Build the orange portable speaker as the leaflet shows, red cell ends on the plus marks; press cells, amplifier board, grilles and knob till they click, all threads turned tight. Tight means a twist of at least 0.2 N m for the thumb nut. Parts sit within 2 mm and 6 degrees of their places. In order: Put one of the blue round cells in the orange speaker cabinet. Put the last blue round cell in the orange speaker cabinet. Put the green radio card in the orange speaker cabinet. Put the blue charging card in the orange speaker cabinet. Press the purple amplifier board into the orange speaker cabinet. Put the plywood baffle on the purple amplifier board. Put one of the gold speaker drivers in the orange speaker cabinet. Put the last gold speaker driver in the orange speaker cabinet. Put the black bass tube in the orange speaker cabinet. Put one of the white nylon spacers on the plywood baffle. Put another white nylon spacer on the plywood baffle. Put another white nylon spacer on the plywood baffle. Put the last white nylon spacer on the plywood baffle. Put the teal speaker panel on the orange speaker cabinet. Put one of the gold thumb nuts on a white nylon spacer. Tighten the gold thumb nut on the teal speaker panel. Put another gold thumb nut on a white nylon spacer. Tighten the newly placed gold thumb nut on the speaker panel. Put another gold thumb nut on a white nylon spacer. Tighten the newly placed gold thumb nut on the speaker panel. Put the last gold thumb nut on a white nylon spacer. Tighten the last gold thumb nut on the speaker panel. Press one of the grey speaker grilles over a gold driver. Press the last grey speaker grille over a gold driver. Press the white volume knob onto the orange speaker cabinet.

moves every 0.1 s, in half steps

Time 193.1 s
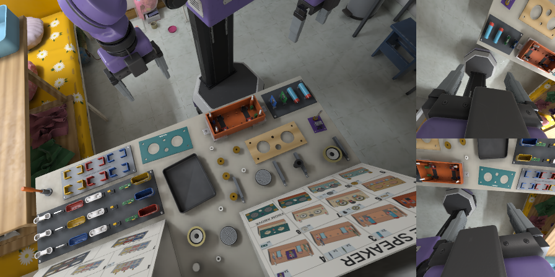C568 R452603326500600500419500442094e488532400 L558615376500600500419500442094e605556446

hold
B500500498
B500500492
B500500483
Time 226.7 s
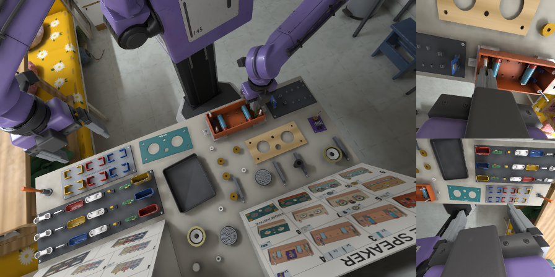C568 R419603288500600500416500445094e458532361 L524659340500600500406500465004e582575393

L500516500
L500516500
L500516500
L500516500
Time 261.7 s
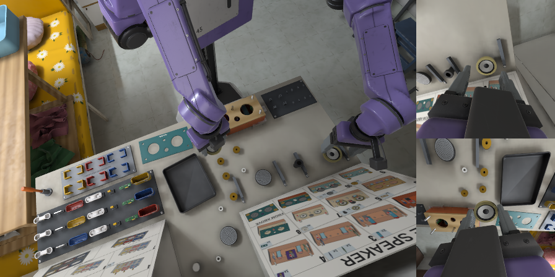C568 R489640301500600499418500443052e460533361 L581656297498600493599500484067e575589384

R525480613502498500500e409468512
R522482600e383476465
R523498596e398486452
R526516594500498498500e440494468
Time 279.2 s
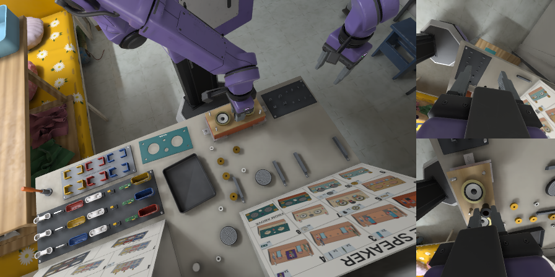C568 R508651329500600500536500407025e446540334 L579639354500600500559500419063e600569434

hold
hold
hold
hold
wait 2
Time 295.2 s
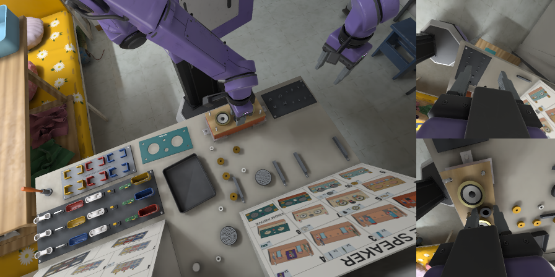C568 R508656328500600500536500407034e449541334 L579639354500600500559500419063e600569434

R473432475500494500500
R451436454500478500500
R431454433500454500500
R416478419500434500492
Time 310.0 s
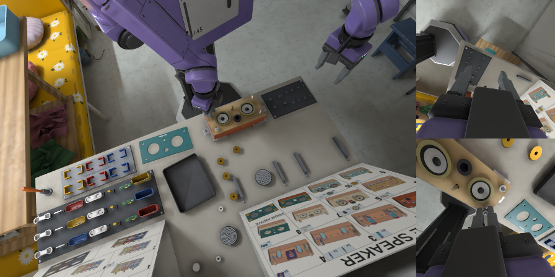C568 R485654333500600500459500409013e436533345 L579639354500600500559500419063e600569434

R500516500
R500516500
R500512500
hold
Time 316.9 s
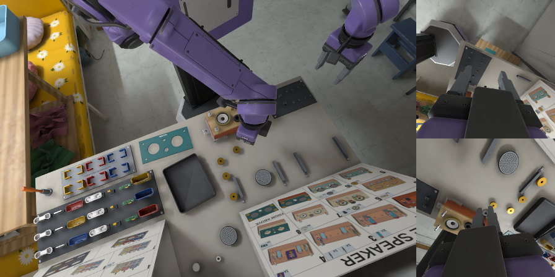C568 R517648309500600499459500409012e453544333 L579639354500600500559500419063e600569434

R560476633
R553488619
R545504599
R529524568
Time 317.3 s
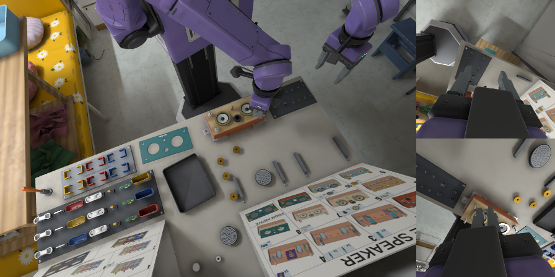C568 R526645328500600499459499409012e460540342 L579639354500600500559500419063e600569434

R517536541
R508530518
R503518507
hold
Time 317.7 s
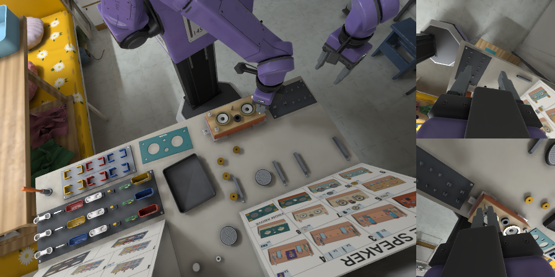C568 R528650333500600500459500409012e464542344 L579639354500600500559500419063e600569434

hold
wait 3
R500502500
R500506500
R500510500
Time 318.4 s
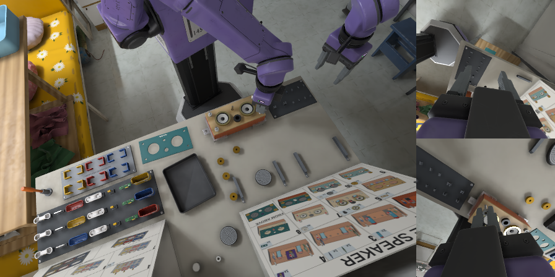C568 R528651333500600500459500409012e464542344 L579639354500600500559500419063e600569434

R500512500
R500514500
R498514500
R498516500
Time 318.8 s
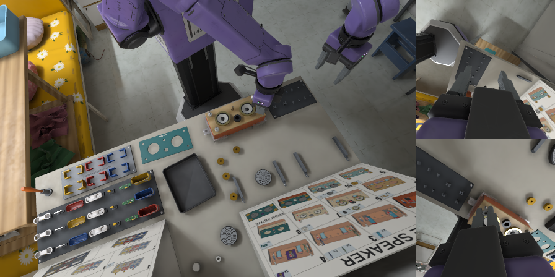C568 R528653333500600500459500409012e465543343 L579639354500600500559500419063e600569434

R498516500
R500516500
R500516500
R500516500
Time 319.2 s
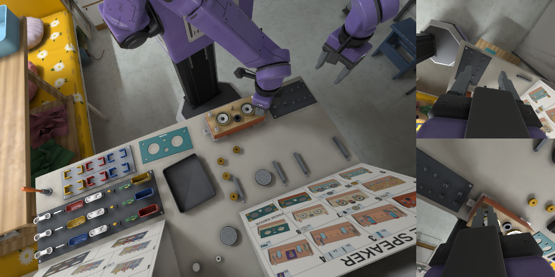C568 R528655333500600500459500409012e466544343 L579639354500600500559500419063e600569434

R500516500
R500512500
R500508500
hold
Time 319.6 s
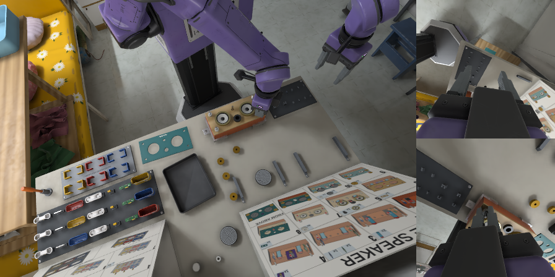C568 R528657333500600500459500409012e467544343 L579639354500600500559500419063e600569434

hold
hold
R500500500500500500510
R500500500500500500506
hold
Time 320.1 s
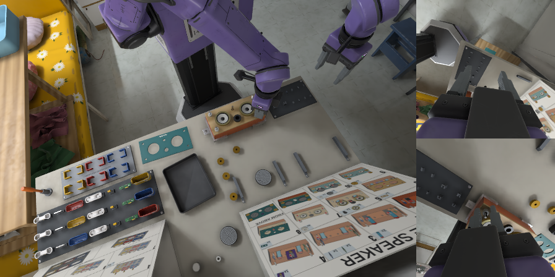C568 R528657333500600500459500409020e467544343 L579639354500600500559500419063e600569434

hold
R500488500
R498468500
R495446487
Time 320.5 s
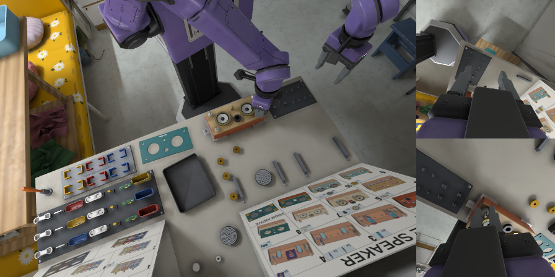C568 R528656333500600500459500409018e467544343 L579639354500600500559500419063e600569434

R486434464
R476440433498506498500
R466464406495520495500e450490476
R458488386492528492500e457496472
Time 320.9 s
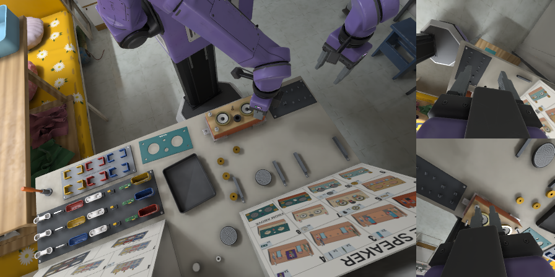C568 R525647325502600499456500410018e459541341 L579639354500600500559500419063e600569434

R453504372490532491500
R451510366490532491507
R449512363492530492500
R450514361492530492500
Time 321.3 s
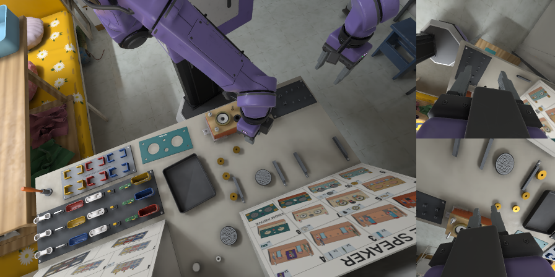C568 R518648305506600494441498419025e454542336 L579639354500600500559500419063e600569434

R450514361490528491500
R448514361489528493500
R450514361489528493500
R450514361489528493500
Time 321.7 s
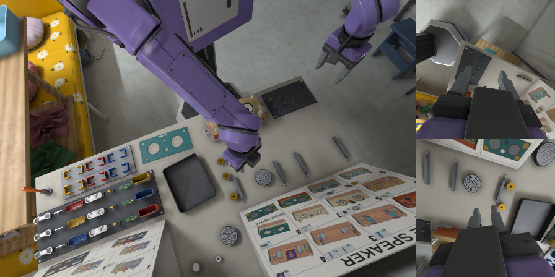C568 R510650283508599488430498429025e451546329 L579639354500600500559500419063e600569434

R450514361490530491500e480540452
R450514361490530491500
R448514361490530491500
R448514361490528491500
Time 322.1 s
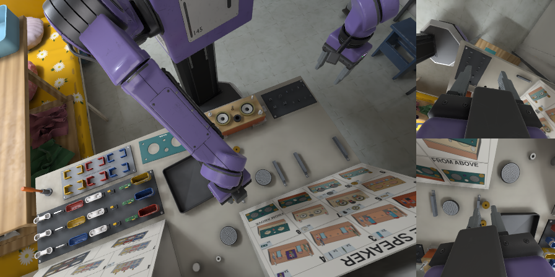C568 R502652262510598482419498441025e448552322 L579639354500600500559500419063e600569434

R450512361490528491500
R450512361490528491500
R452512362490530491500
R456518371492528492500
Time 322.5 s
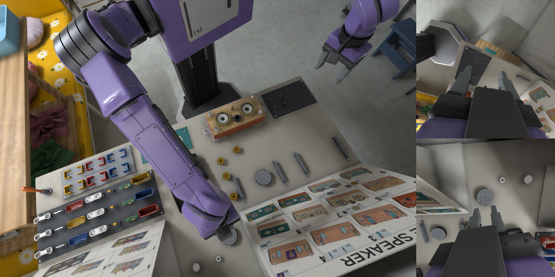C568 R494654240511596476411499454025e446562315 L579639354500600500559500419063e600569434

R465528385491522494500
R478536409493516496500
R492540437
R501534461
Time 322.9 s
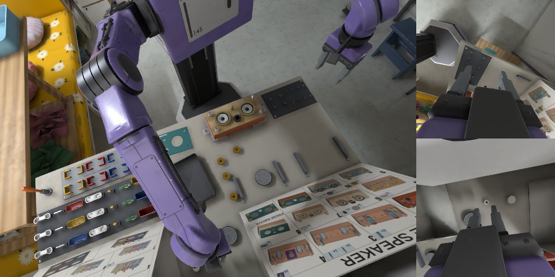C568 R489659224511595472407500464025e448575309 L579639354500600500559500419063e600569434

R504522481
hold
hold
hold
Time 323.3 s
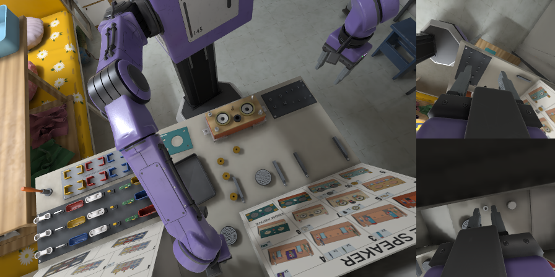C568 R490662222511595471407500464025e449579308 L579639354500600500559500419063e600569434

hold
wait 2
R503516497
R504532491
R505544487
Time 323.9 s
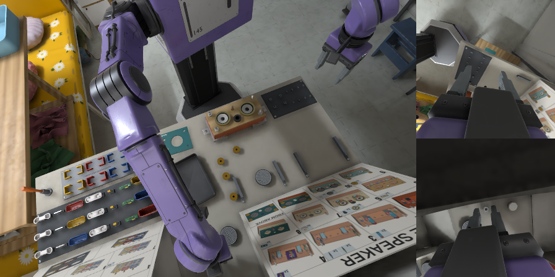C568 R490664221511595471407500464025e450581307 L579639354500600500559500419063e600569434

R505544487
R504532491
hold
hold
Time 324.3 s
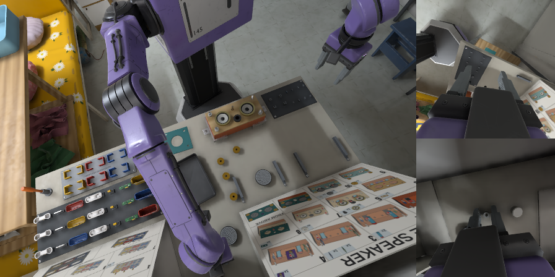C568 R491669220511595471407500464025e451587307 L579639354500600500559500419063e600569434

hold
hold
R500500500500500500474
hold
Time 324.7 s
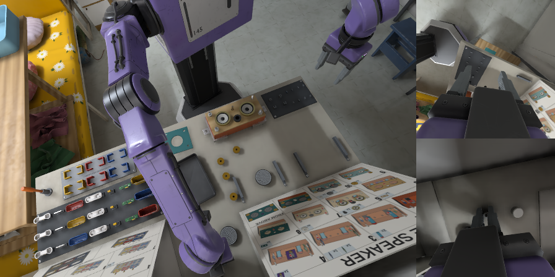C568 R491670220511595471407500464013e451587307 L579639354500600500559500419063e600569434

hold
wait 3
R498482510
R495462523
R499440549
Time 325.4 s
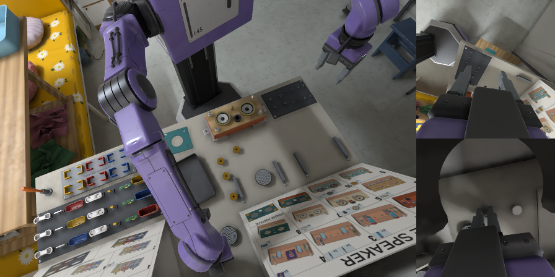C568 R490667221511595471407500464012e451584307 L579639354500600500559500419063e600569434

R503432577502496500500
R511440597502476500500e457386533
R518456609502454500500
R526472619502440500500
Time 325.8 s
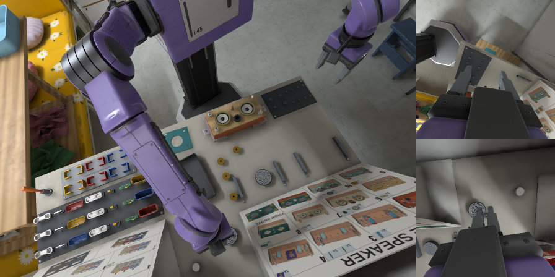C568 R492658235515595472412500452012e445567312 L579639354500600500559500419063e600569434

R532478628502436500500
R537480636502438500500
R538478640502440500500
R540480640502440500500
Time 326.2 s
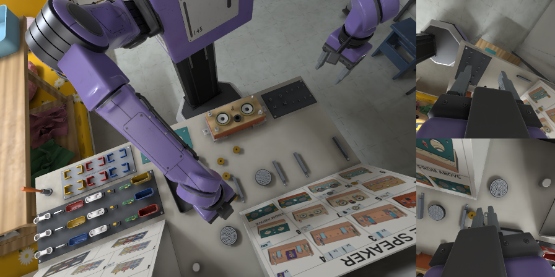C568 R498655256523595479432500426012e438556317 L579639354500600500559500419063e600569434

R540480640502440500500
R538482638502440500500
R538480638502440500500
R538480638502442500500e471480520
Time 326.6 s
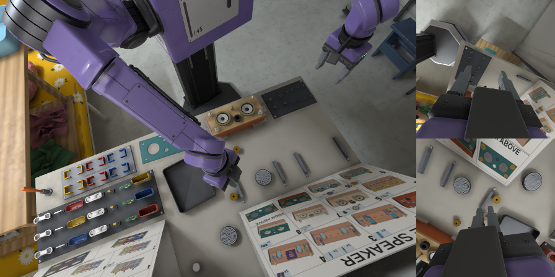C568 R504652277528595487459500409012e433550322 L579639354500600500559500419063e600569434

R538480638500442500500
R538480638500442500500
R538480638500440500500
R538480638502440500500
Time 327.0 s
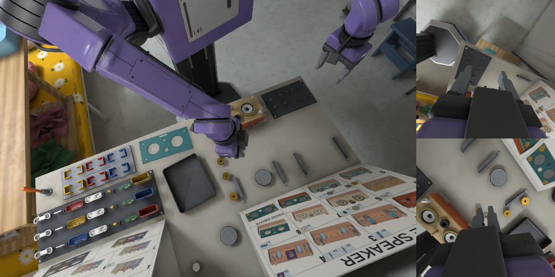C568 R510648298531595496488499401012e430547325 L579639354500600500559500419063e600569434

R538480638502440500500
R538482640502440500500
R538482640502442500500
R538480640502442500500
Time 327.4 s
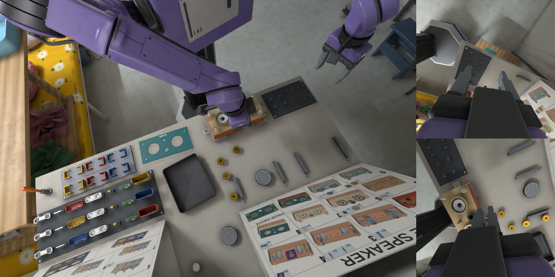C568 R516646320530595506520500402012e431545327 L579639354500600500559500419063e600569434

R537480636502440500500
R534482627500436500500e525512487
R531488614502434498500e529520480
R527504598502450498500e538516486
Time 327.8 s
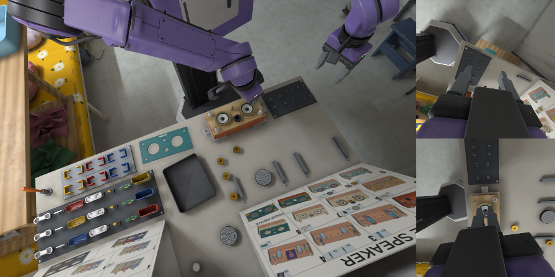C568 R521643339526595515551500414012e435546326 L579639354500600500559500419063e600569434

R524522583502470498500e550508497
R517536559
R510540535
R505530515500498500500
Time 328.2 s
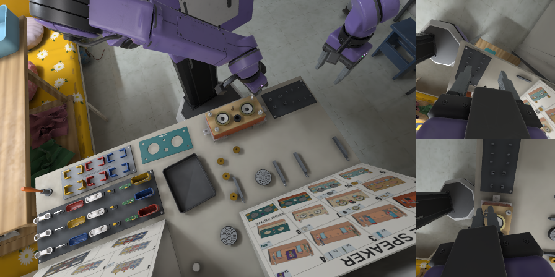C568 R524648348525595518558500419012e442547326 L579639354500600500559500419063e600569434

hold
hold
hold
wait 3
R500502500
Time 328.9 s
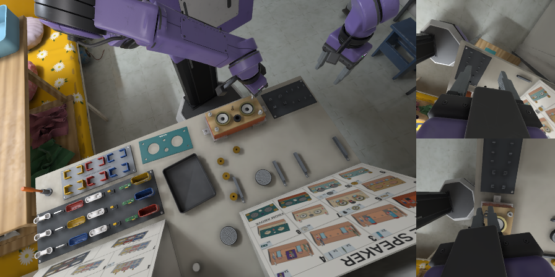C568 R524650349525595518559500419012e444547326 L579639354500600500559500419063e600569434

R500506502
R500510502
R500514502
R500514500
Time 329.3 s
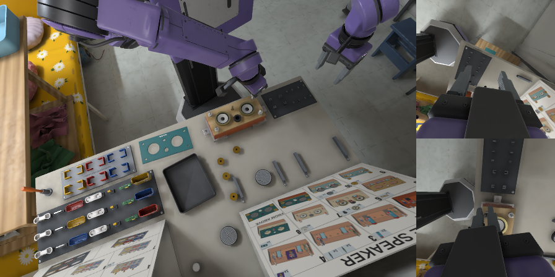C568 R524651349524595518559500419012e445547326 L579639354500600500559500419063e600569434

R500514500
R500514498
R500516500
R500516500
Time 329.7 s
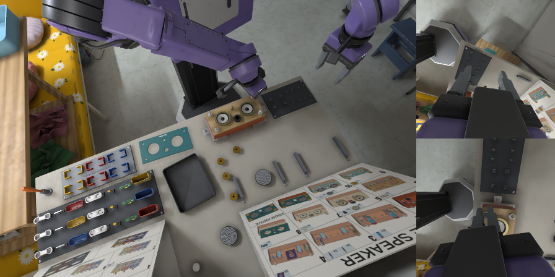C568 R524653349525595518559500419012e446548325 L579639354500600500559500419063e600569434

R500516500
R500516500
R500516500
R500512500
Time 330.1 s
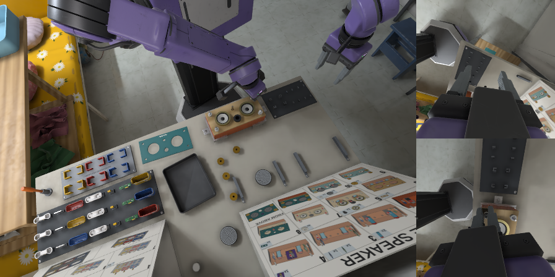C568 R524656349524595518559500419012e448549325 L579639354500600500559500419063e600569434

hold
hold
hold
R498500500500500500510
R498500500500500500506
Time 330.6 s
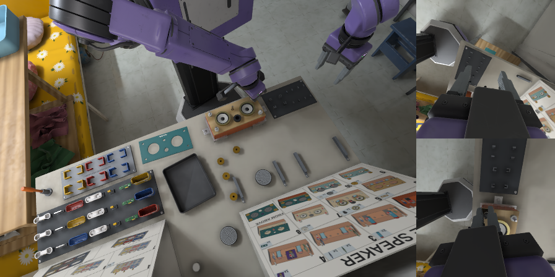C568 R524657349525595518559500419012e449549325 L579639354500600500559500419063e600569434

hold
hold
R500496500
R500478500
R498458500
